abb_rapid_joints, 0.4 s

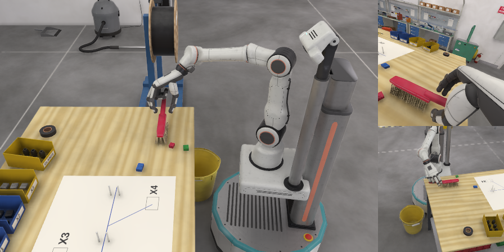R joints 20 -5 109 29 65 -63, 577 -4 866, 0 37 -93, 98 19 8, 50, tips 22 31 177, 33 103 178, 9 102 178, -14 57 94, -31 56 85. Torso joints 208. Camera 254 1300 1774, 12 -79 -60, -99 -15 0
MoveAbsJ [20.4,-5.0,109.3,28.5,64.7,-63.1], vmax, fine, tool0;
g_MoveTo 50.2;
Set_thumb [21.5,31.2,176.7];
Set_index [33.5,102.8,178.4];
Set_middle [8.9,102.4,177.9];
Set_ring [-13.9,57.4,93.8];
Set_little [-30.6,55.6,84.7];
Set_torso [208.2];

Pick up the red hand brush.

MoveAbsJ [20.3,-5.1,109.5,28.6,64.6,-63.1], vmax, fine, tool0;
g_MoveTo 43.6;
Set_thumb [21.5,35.0,176.7];
Set_index [33.5,97.8,178.4];
Set_middle [8.9,98.4,177.9];
Set_ring [-14.0,57.3,93.3];
Set_little [-29.8,55.8,83.9];
